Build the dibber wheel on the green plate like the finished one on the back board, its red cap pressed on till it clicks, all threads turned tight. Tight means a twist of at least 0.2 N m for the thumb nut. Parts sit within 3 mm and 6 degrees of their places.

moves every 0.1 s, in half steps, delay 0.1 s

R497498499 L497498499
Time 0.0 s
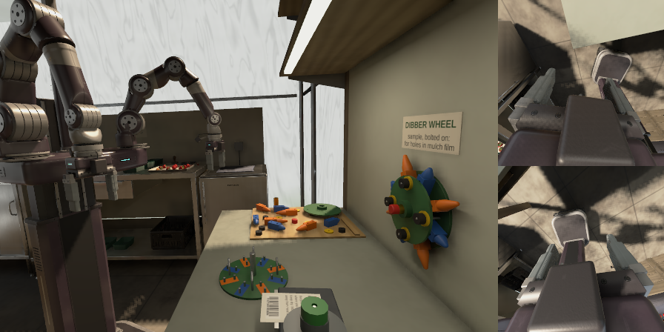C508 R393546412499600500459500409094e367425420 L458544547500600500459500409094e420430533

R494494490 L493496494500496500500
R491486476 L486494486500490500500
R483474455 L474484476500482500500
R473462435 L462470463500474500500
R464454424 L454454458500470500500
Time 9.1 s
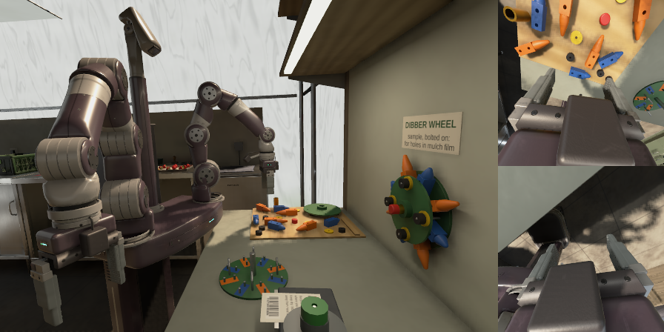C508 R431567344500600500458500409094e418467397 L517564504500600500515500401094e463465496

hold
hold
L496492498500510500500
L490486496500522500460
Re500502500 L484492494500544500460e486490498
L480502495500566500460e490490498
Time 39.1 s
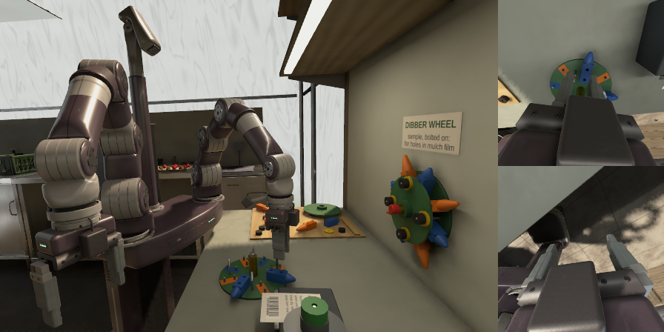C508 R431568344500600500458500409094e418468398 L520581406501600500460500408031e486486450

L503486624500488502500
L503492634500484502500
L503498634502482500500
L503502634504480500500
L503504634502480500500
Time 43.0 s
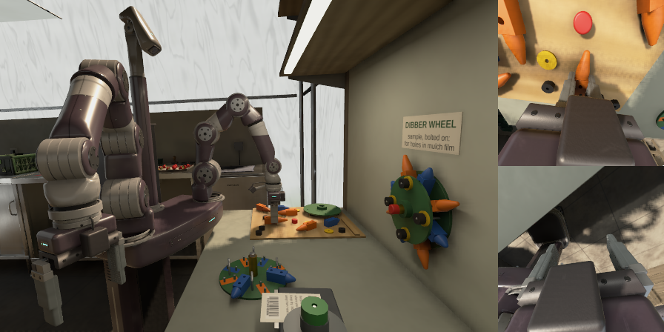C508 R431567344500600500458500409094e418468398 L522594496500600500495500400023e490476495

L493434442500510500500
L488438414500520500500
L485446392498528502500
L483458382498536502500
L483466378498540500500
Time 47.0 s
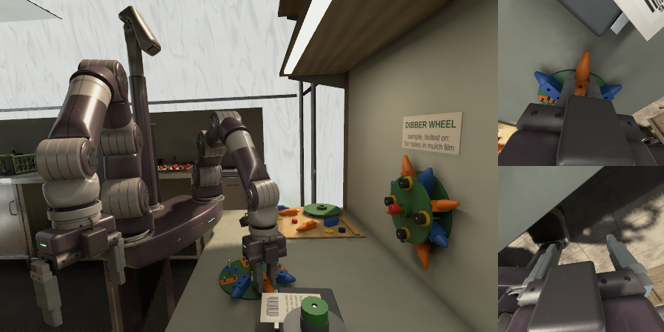C508 R431568344500600500458500409094e418468398 L508595388500600500406500465023e483497438

L500502502
hold
hold
hold
L498498502500500500510
L498498502500500500508
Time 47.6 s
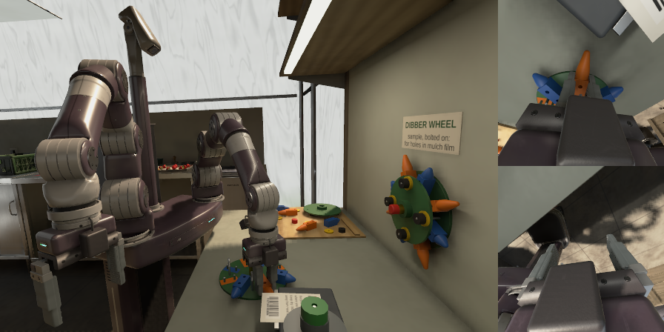C508 R431568344500600500458500409094e418468398 L508597388500600500406500465023e483497437

hold
hold
L500488502
L500470502
L500450504
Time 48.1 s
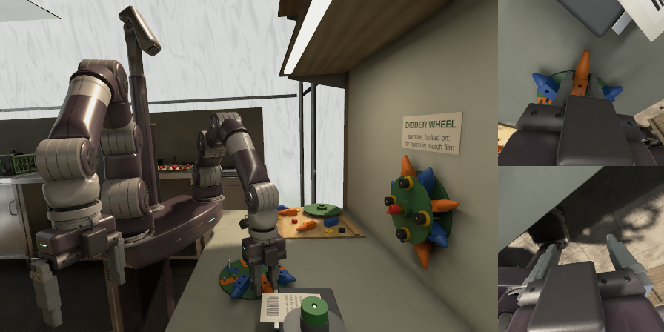C508 R431568344500600500458500409094e418468398 L508596388500600500406500465031e483497438

L500436504
L506438516500504500500
L517454540500508500500
L532470567500518500503
L544480593500530500500
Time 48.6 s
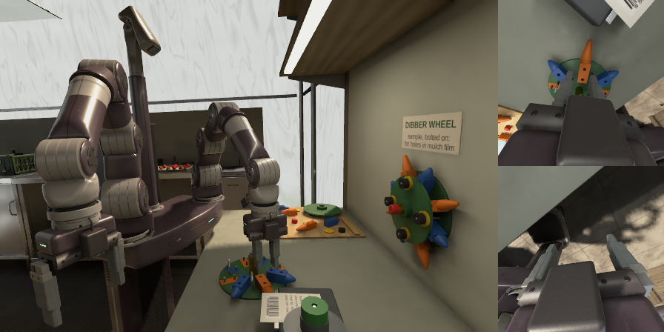C508 R431568344500600500458500409094e418468398 L509582392501600499405500468031e481488444

L551486607500540500500
L553492613502548500500
L553498613502554500500
L555502613502558500500
L555504615502560498500
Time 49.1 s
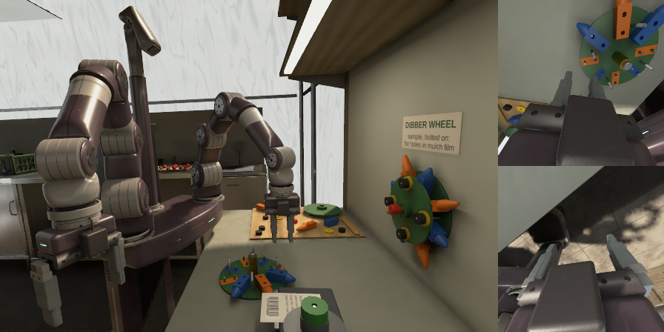C508 R431568344500600500458500409094e418468398 L523579420500600499400500507034e486479461

L555504615502562498500
L553506615502560500500
L553510615502558500500
L555514615502554498500
L555516613502550498500
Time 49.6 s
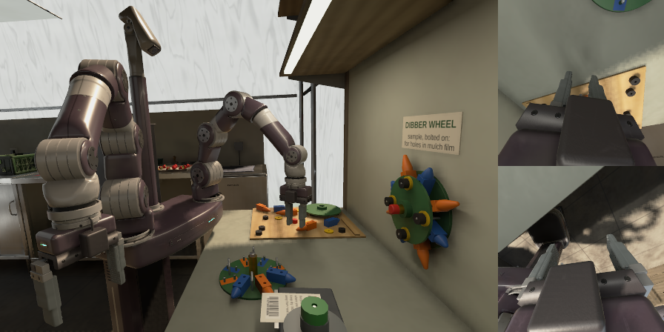C508 R431568344500600500458500409094e418468398 L538580451500600499419500559034e492477475

L551520607502542498500
L547526601502534498500
L536530579502522500500
L523528549
L513522524502502498500
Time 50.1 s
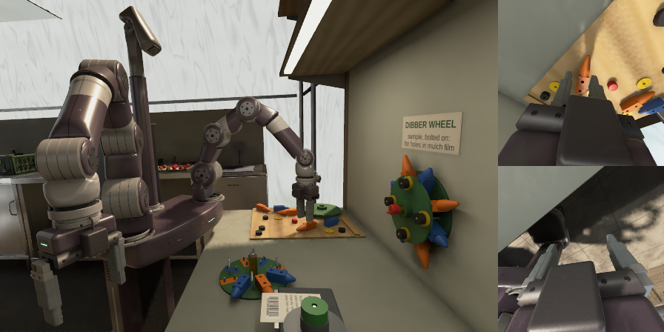C508 R431567344500600500458500409094e418468398 L551587477499600499445500584034e502482486

L504510508
hold
hold
hold
hold
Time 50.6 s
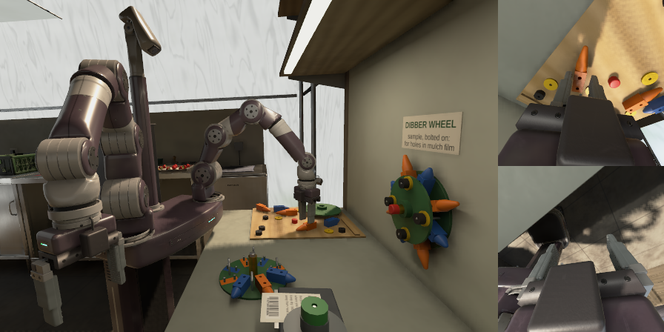C508 R431568344500600500458500409094e418468398 L552590480500600500446500584034e504483487

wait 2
L500508498
L500518498
L498524500
L498524500
L498516500
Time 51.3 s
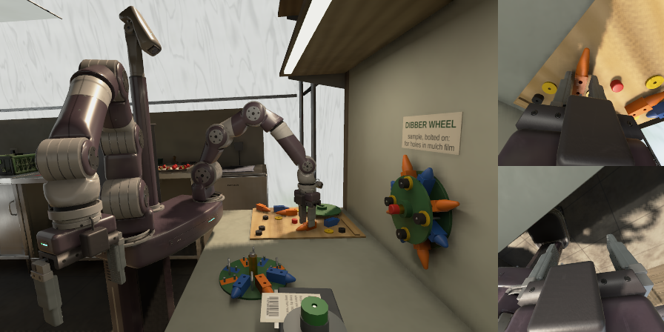C508 R431568344500600500458500409094e418468398 L553594480500600500446500584034e506485487

L498508502
L498504502
hold
hold
L498498500500500500465
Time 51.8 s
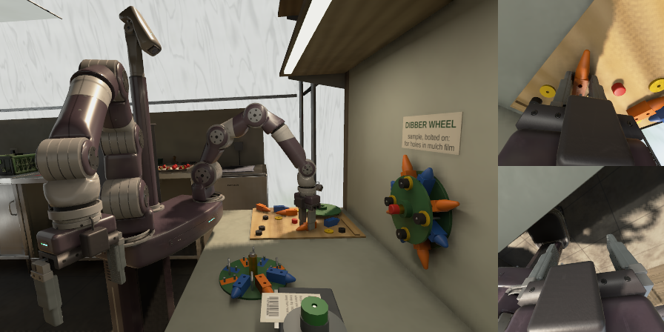C508 R431568344500600500458500409094e418468398 L553596480500600500446500584034e507487486

hold
hold
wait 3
L498482500
L494464496
L477452477500502500500
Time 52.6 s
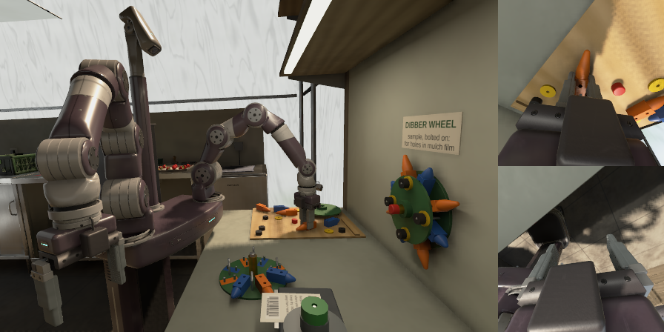C508 R431568344500600500458500409094e418468398 L552596480500600500446500584023e506486486

L459448453
L438450432500504500500
L426458418500506500500
L420466412500506502500
L418474408498506502500
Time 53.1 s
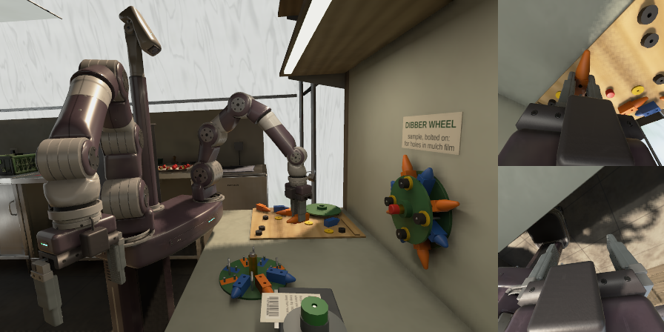C508 R431568344500600500458500409094e418468398 L540582466502600501448500586023e493477481

L418480408498508502500
L416482408498508502500
L416486408498508502500
L416490406498508502500
L416492406498508502500
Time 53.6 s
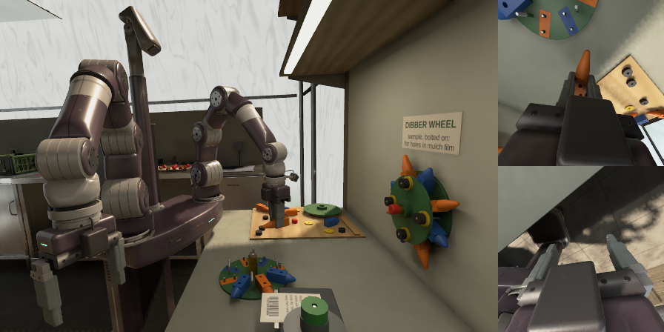C508 R431568344500600500458500409094e418468398 L518577440502600501454500589023e479472473

L416494406498508502500
L416496406498508504500
L416498406498508502500
L418504408498506502500
L418506408498506502500
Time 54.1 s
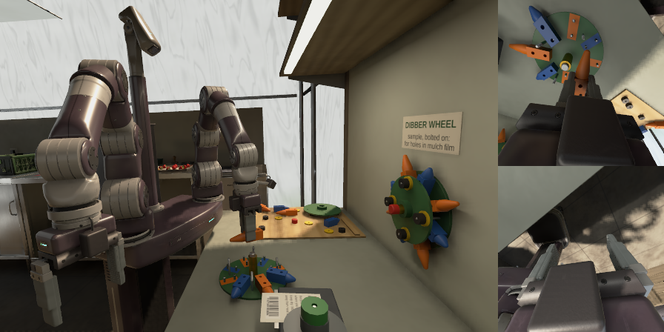C508 R431568344500600500458500409094e418468398 L495575414501600501461500592023e471474461

L422512414498506502500
L430518424
L451522447496502502500
L473520471
L490512488
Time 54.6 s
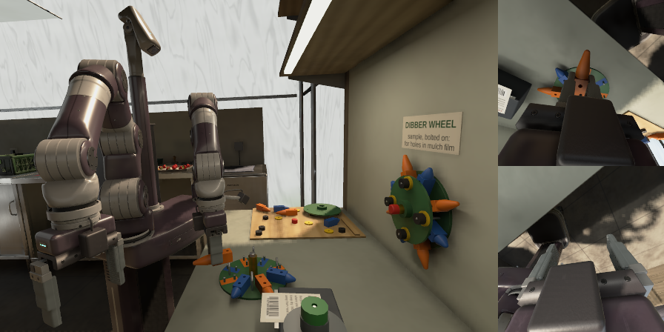C508 R431568344500600500458500409094e418468398 L476579393501600501465500594023e464481447

L496504498
hold
hold
B500501500
B501509500
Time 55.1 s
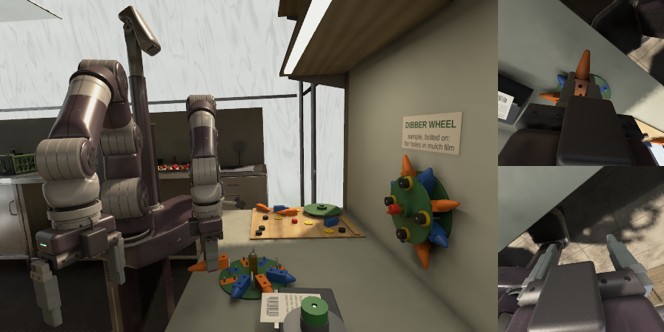C508 R431568344500600500458500409094e418468398 L475581391500600500465500594023e464483446

B502521500
B502529500
B502526500
B501513500
hold
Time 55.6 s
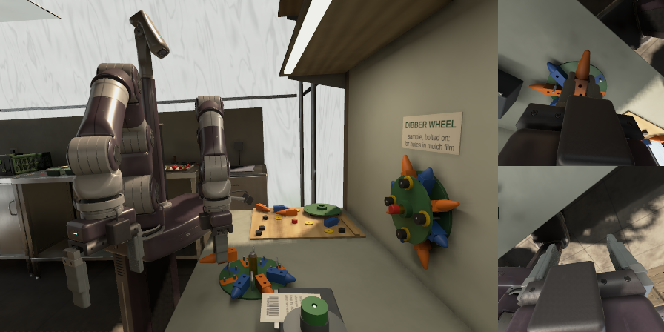C508 R436567352500600500458500409094e423468407 L480581400500600499465501594023e469482455

hold
hold
hold
hold
hold
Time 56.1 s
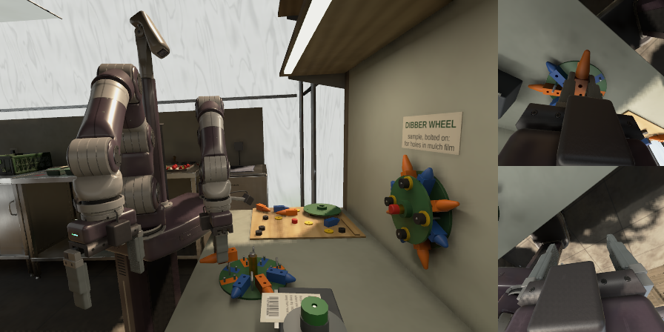C508 R436568353500600500458501409094e424468407 L480581400500600500465500594023e469483455

hold
hold
hold
L502506506
L502514506
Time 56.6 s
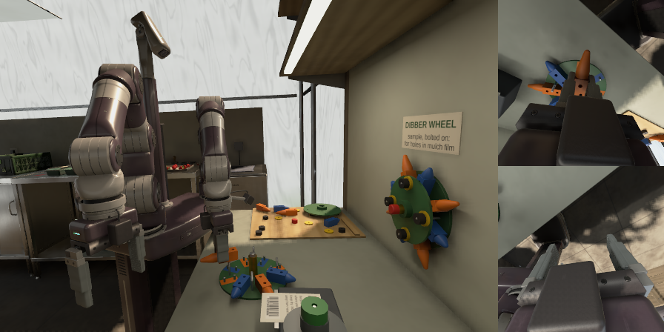C508 R436568353500600500458500409094e424468407 L480581401500600500465500594023e469483455

L500528504
L500540504
L500536504
L500524504
L500512502
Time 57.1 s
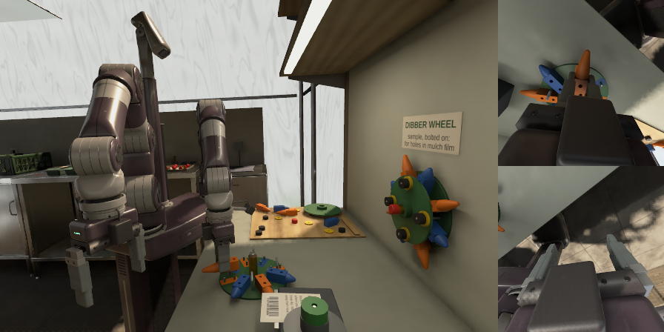C508 R436568353500600500458500409094e424468407 L480589401500600500465500594023e470486452

hold
L500498502
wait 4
L500498504
hold
hold
hold
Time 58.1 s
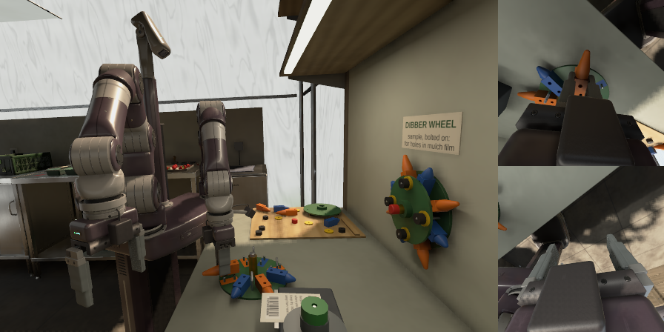C508 R436568353500600500458500409094e424468407 L481591402500600500465500594023e470487452

L498500498
L498502496
L500504498
L500504500
L500506502
L500510502
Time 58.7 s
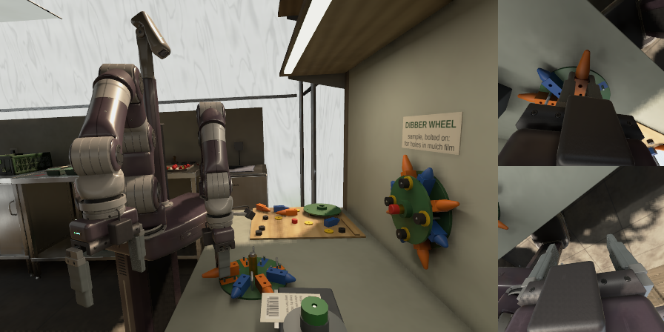C508 R436568353500600500458500409094e424468407 L480592401500600500465500594023e470488451

L500514502
L500516502
L500514502
L500508502
hold
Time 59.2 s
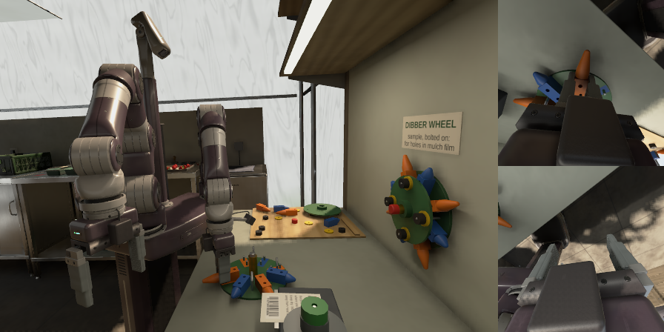C508 R436568353500600500458500409094e424468407 L480596401500600500465500594023e471490449

L500500502
hold
hold
L500500502500498500510
L500500502500498500508
hold
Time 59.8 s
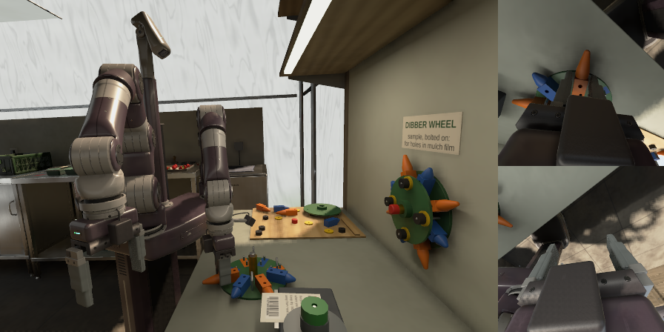C508 R436568353500600500458500409094e424468407 L480597401500600500464500593033e471490449

hold
L500486502
L500468502
L500450502
L502436504
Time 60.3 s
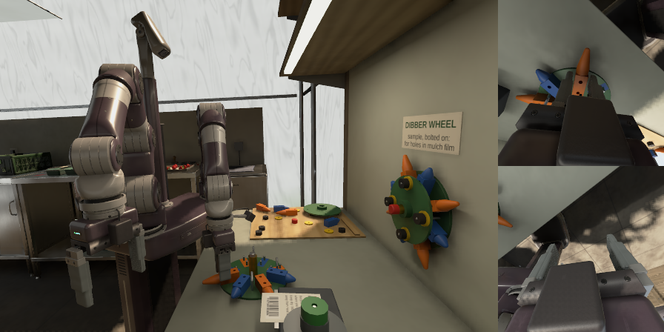C508 R436568353500600500458500409094e424468407 L480592401500600500464500593031e470489450

L514438516
L537452535
L561468556500498500503
L582478574
L590486582502498498500
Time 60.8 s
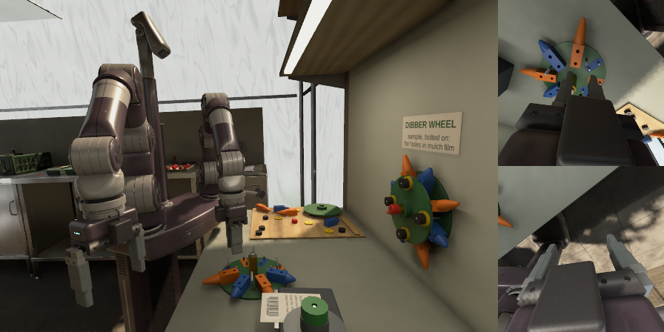C508 R436568353500600500458500409094e424468407 L491579410500600499463501593034e473480461

L594492586502496498500
L596496588502496500500
L594500586502496500500
L596502588502494498500
L596502588502494498500
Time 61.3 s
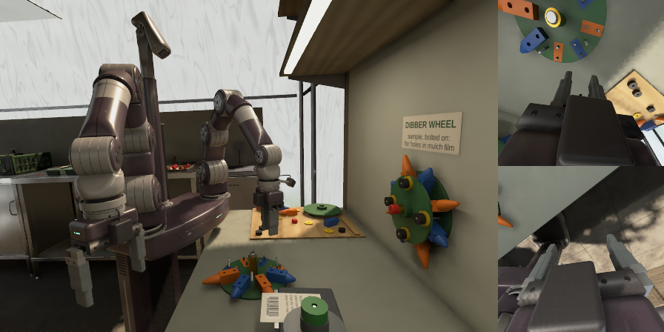C508 R436568353500600500458500409094e424468407 L516578433499600499460501592034e483475473

L596502588502496498500
L596504588502496498500
L596506588502494498500
L596508588502494498500
L596510588502496498500
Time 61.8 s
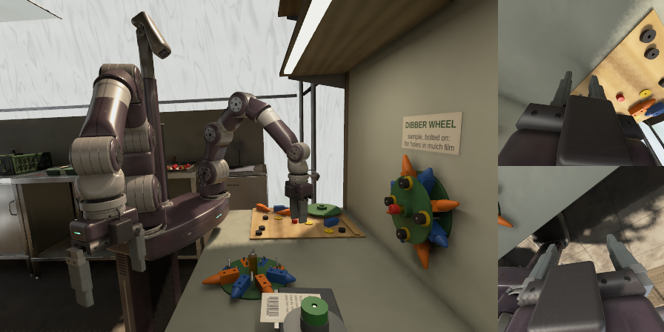C508 R436568353500600500458500409094e424468407 L543579456499600499455500590034e495477482

L596512588502496498500
L596516588502496498500
L594518586502496498500
L590522582500496496500
L584526576
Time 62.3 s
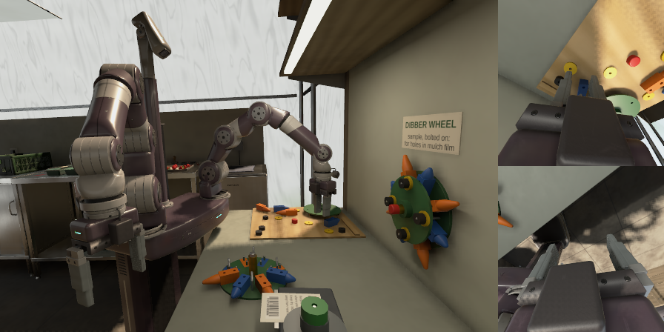C508 R437568353500600500458500409094e424468407 L569583479499600500452500588034e512485491

L566528562502498498500
L541530539
L521522519
hold
L500500502
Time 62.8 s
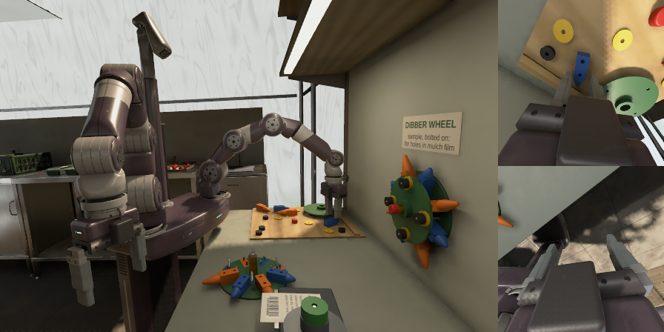C508 R437567354500600500458500409094e424468407 L582589491500600500451500587034e523496497

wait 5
L498498500
hold
hold
L498510498
L498520494
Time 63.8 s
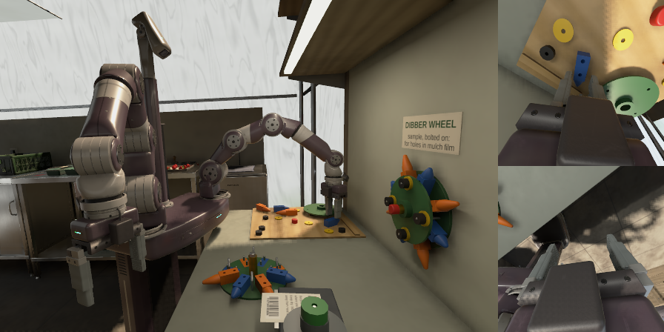C508 R437568354500600500458500409094e424468407 L582589491500600500451500587034e523496497

L498524496
L498522500
L498518502
L498510500
L498504500
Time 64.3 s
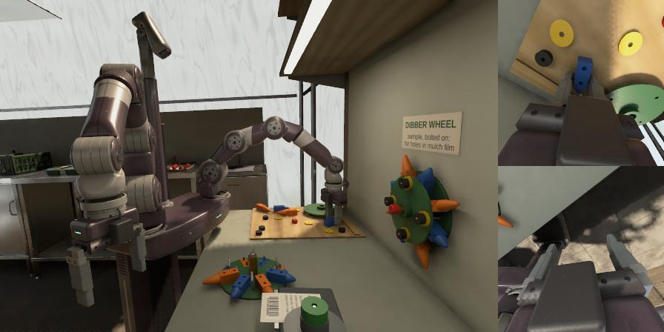C508 R437567354500600500458500409094e424468407 L582596490500600500451500587034e525499496

hold
hold
L498498500500500500465
hold
hold
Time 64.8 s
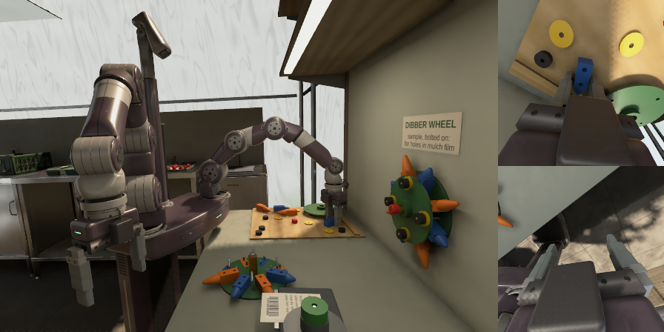C508 R437567354500600500458500409094e424468407 L581596490500600500451500587023e525499496

hold
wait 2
L496482500
L490466494
L469462475500496500500
L445466453500490500500
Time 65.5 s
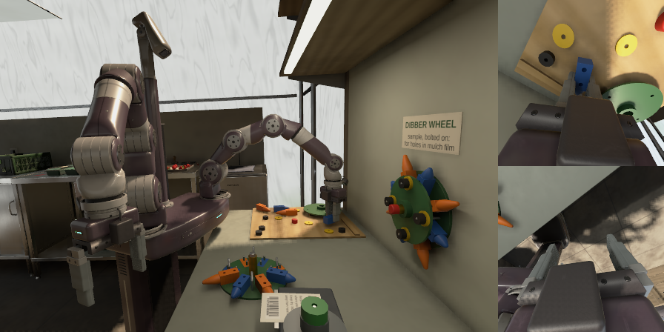C508 R437567354500600500458500409094e424468407 L580592489501600500451500587023e523497496

L422470434500484500500
L406476420498478500500
L400482417498474502500
L400488417500472502500
L398494415500470502500
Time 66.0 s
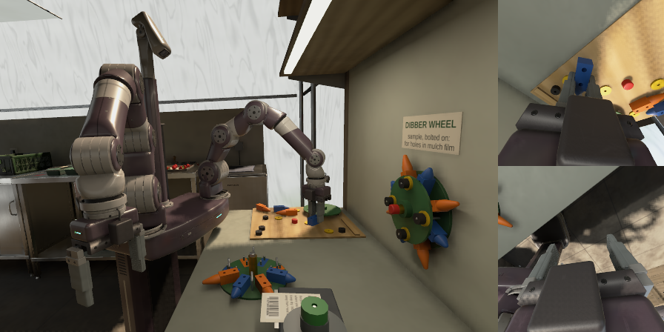C508 R436568353500600500458500409094e424468407 L557586469502600500435501576023e509484488

L400496417498468502500
L400500417498468502500
L398502415498470502500
L400504417498472502500
L400506419498474502500
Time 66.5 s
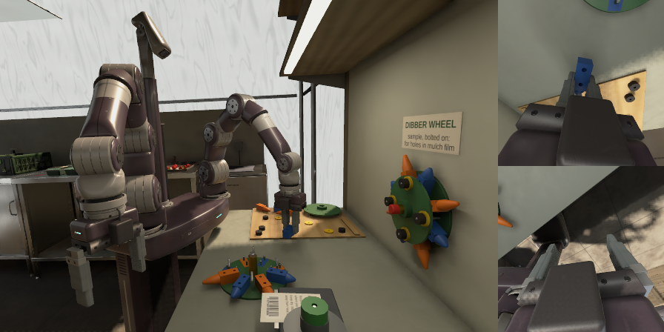C508 R437568353500600500458500409094e424468407 L530586445502600501416501554023e494479477

L408510422498480502500
L420514432498484502500
L445520455
L469522477
L488512490
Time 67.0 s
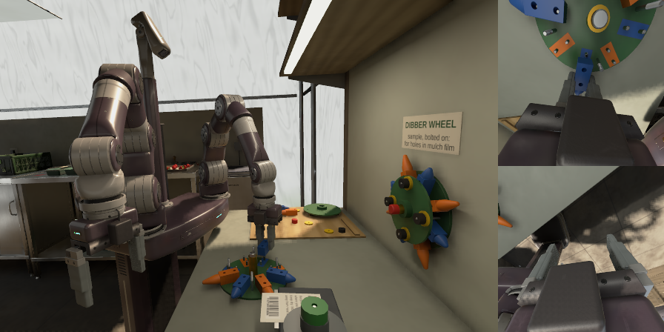C508 R436568353500600500458500409094e424468407 L510590428501600500409501542023e484480467

hold
hold
L500500502
hold
L498504502
L498508502
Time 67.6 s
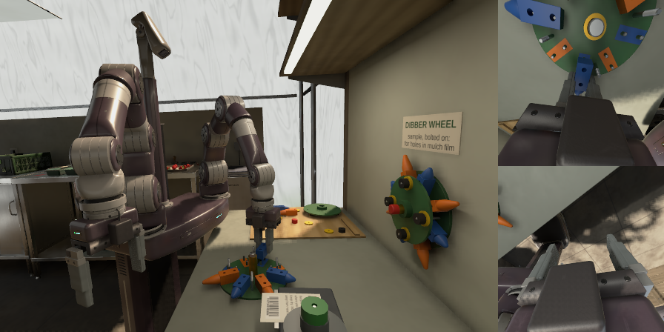C508 R436568353500600500458500409094e424468407 L509591427501600500409501541023e484482466

L500510502
L500512502
L500516502
L500516502
L500512502
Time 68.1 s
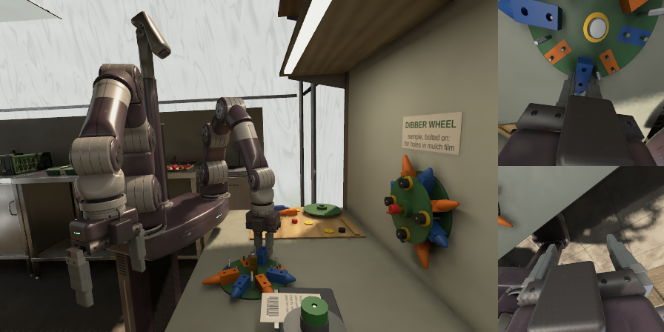C508 R436568353500600500458500409094e424468407 L509595427501600500409501542023e485483464

L498508502
hold
hold
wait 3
L500500504
hold
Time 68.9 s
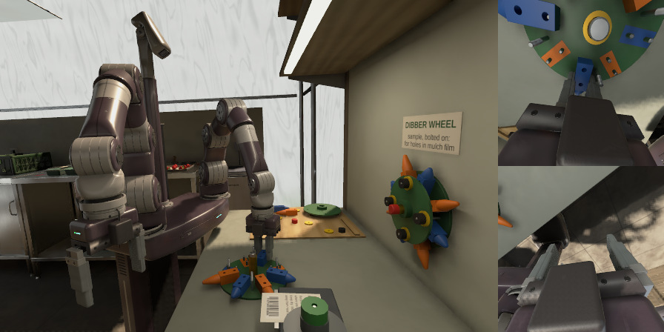C508 R436568353500600500458500409094e424468407 L509597427501600500409501542023e486485463

hold
hold
L500500504500500500510
L500498504500500500508
hold
hold
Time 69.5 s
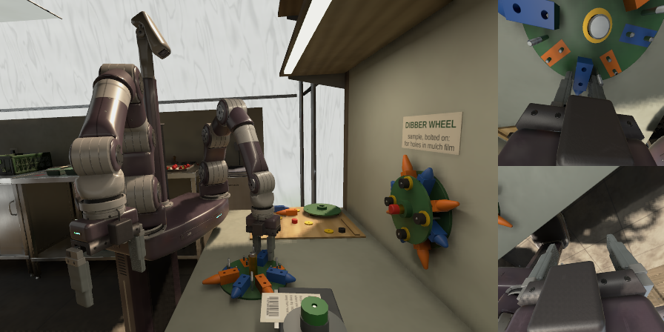C508 R436568353500600500458500409094e424468407 L509597428501600500409501542031e486485463

L500490502
L500472502
L500452502
L500436502
L502438514500498500500
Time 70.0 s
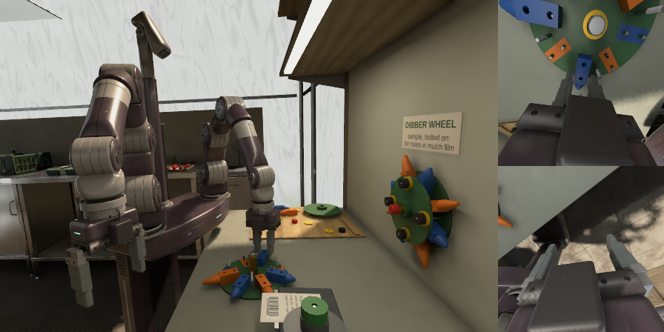C508 R436568353500600500458500409094e424468407 L509591428501600500409501542031e484481466

L503454538500494500500
L508472570500488502503
L513480598500482502500
L513486614502474500500
L511492622502468500500
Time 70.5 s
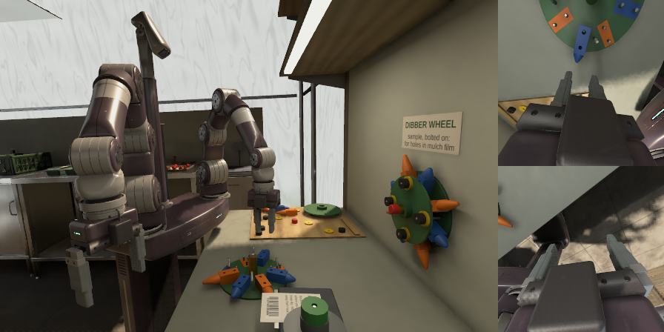C508 R436568353500600500458500409094e424468407 L511580442500600499406500533034e480473480

L509498624502466500500
Re500502500 L509500622502464500500e485480550
Re500504502 L509500622502460500500e493478542
L507502624504458500500
L505506624504460500500
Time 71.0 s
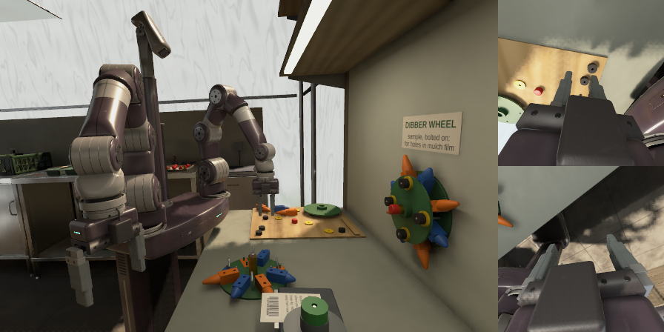C508 R436567353500600501458501409094e424468407 L513579475500600498400500500034e476467496

L503508624504460500500
L501508624504460498500
L499510624504462500500
L497512622504464500500
L497516622504468500500
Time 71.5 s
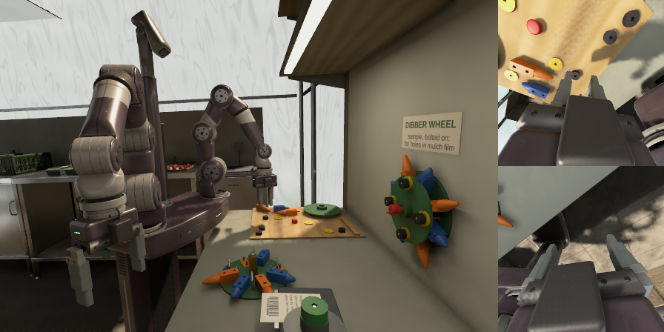C508 R436567354500600500458500409094e423469408 L514581508500600499407500464034e475466506

L495520618504474500500
L495526608504478500500
L496528584504486500500
L497526552
L497520526
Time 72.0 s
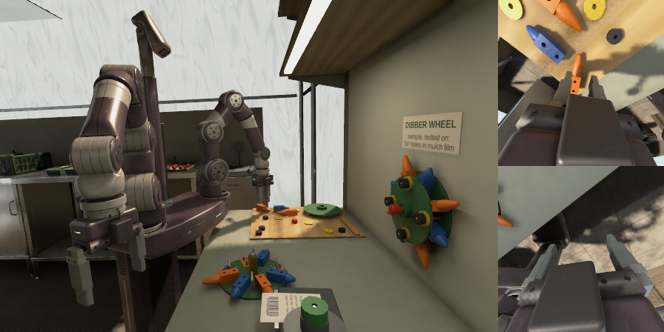C508 R436567354500600500458500409094e423469408 L513587537501600499417500444034e483470518

L498508510
L500500504
hold
L500500500
hold
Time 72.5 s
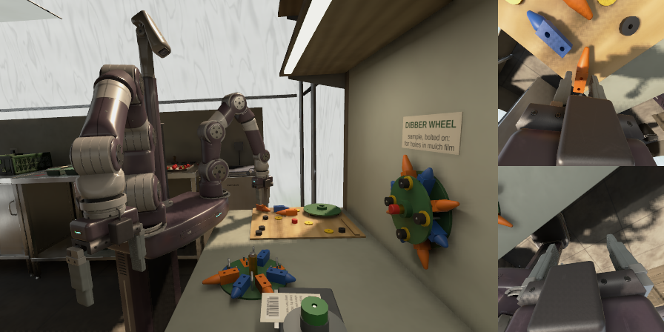C508 R436567354500600500458500409094e423469408 L513589541501600500417501444034e485472521

hold
L500500498
hold
hold
hold
Re498510506 L498508500500498500500e498512498
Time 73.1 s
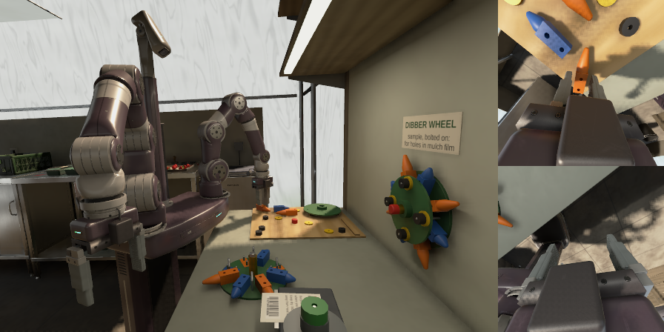C508 R436567354500600500458500409094e423469408 L513590540501600500417501444034e485472521

L496518502
L496522502
L498522500
L500518500
L500510500
